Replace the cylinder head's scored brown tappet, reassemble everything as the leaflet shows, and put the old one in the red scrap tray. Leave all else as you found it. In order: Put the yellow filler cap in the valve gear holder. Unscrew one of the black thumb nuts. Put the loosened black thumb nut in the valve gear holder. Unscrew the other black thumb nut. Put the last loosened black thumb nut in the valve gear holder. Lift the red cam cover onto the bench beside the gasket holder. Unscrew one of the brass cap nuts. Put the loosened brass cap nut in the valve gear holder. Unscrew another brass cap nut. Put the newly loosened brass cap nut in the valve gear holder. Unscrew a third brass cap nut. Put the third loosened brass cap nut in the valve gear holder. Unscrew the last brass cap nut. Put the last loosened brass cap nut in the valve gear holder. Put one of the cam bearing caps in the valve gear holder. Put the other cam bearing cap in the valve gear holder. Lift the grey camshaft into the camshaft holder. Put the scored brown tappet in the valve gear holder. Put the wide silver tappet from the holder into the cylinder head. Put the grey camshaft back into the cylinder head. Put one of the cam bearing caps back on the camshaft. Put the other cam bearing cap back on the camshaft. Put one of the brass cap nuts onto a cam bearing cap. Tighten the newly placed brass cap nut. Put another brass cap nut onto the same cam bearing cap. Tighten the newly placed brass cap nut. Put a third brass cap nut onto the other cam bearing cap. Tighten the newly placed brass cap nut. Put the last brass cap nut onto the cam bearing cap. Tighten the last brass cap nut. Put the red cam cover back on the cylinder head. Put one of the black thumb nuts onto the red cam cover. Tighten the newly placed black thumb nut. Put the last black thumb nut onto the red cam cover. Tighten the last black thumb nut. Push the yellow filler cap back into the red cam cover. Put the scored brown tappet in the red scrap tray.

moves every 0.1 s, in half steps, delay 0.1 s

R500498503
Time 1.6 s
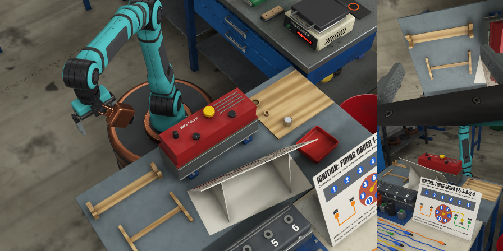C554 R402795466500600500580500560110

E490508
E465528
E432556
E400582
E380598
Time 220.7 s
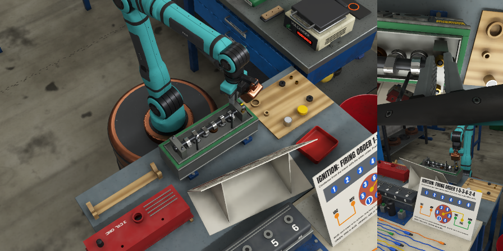C554 R513847523500600500553500585012

R498496501500372500500
R498496500500374500500
R498496500500374500500
R498496501500374500500
R497496501500374500500
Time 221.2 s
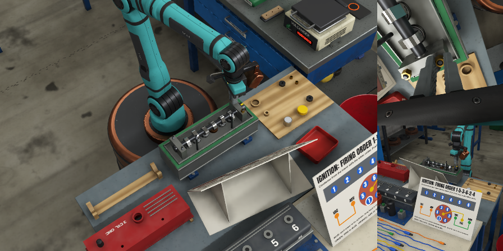C554 R513847523500600500456500590012

R497496500500374500500
R498494501500372500500
R498494501501372502500
R498494501500380500500
R498494500500418500500
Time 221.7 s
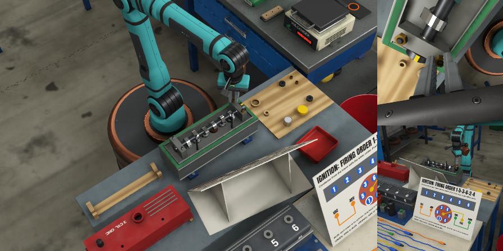C554 R513847523500600500401500511012

hold
hold
hold
hold
R498496499500500500514
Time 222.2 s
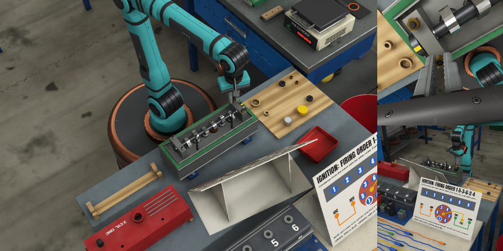C554 R513847523500600500403500475012

R498498499500508500511
R499500502500544500500
R500500502500588500500
R500498502500616500500
R498498502500626500500
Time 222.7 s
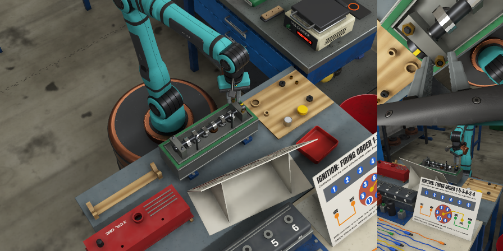C554 R513847523500600500400500499023

R498498502500626500500
R498498501500626500500
R498498501500626500500
R499498501500628500500
R499498502500628500500
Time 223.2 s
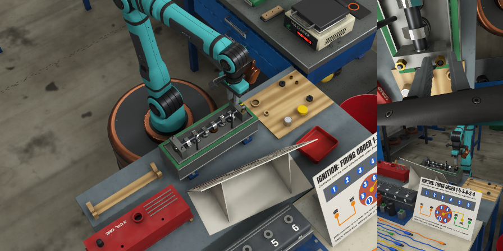C554 R513847523500600500445500583023

R499498502498628499500
R498498502498626500500
R498498502498626500500
R498498502500626500500
R498498501500626500500
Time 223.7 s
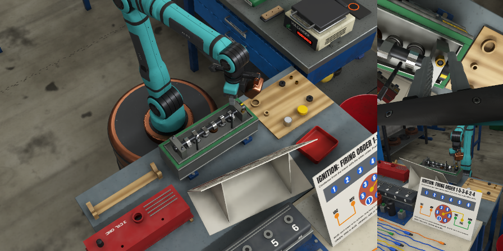C554 R513847523500600500541500591023

R498498501500626500500
R499498501500628500500
R499498502500628500500
R499498502500626500500
R500498502500626500500
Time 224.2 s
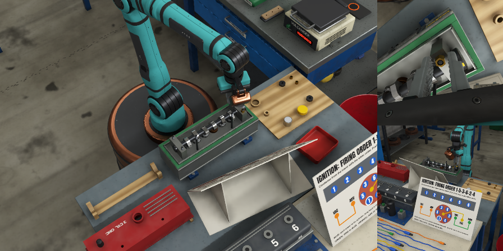C554 R513847523500600500600500504023

R500498502500626500500
R498498501498628501500
R498498501498626501500
R498498501500626500500
R499498502500626500500
